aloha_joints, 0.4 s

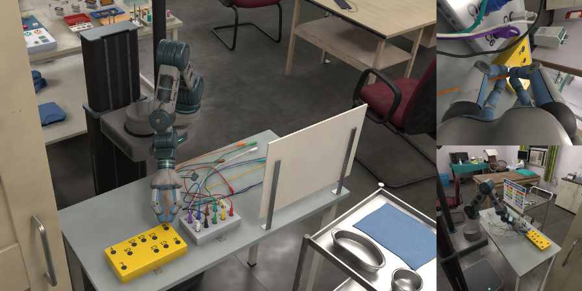R joints -59 113 28 130 -16 -25 26, 495 -195 65, 62 -43 -66, -2 -85 53, 10, tips 0 -17 157, 12 0 155, 0 12 155, -21 0 158. Torso joints 580. Base. Camera 1520 -892 1289, -60 53 -60, 63 77 5
[-1.034, 1.975, 0.489, 2.270, -0.273, -0.429, 0.447, 0.06, 0.000, -0.017, 0.157, 0.012, 0.000, 0.155, 0.000, 0.012, 0.155, -0.021, 0.000, 0.158, 0.580, 0.000, 0.000, 0.000]

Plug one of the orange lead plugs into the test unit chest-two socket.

[-1.037, 1.980, 0.496, 2.267, -0.287, -0.444, 0.435, 0.00, 0.000, -0.013, 0.155, 0.011, 0.000, 0.154, 0.000, 0.012, 0.154, -0.009, 0.000, 0.153, 0.580, 0.000, 0.000, 0.001]
